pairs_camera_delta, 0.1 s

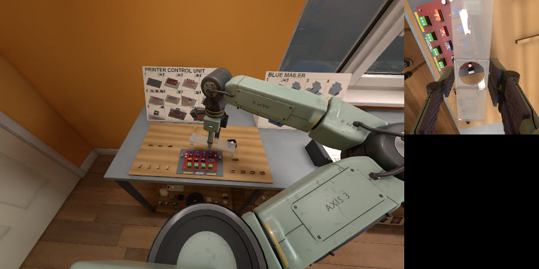R 41 24 561, 0 66 75, 31 -71 63, 47. Base. Head 4 48. Camera 568, 0 -67 -74

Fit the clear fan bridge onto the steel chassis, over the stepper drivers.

position x=-36 y=+17 z=+10 rotation rx=-0.1 ry=-7.7 rz=-8.2 grip=-9 | base forward=+0 left=+0 turn_left=+0.0
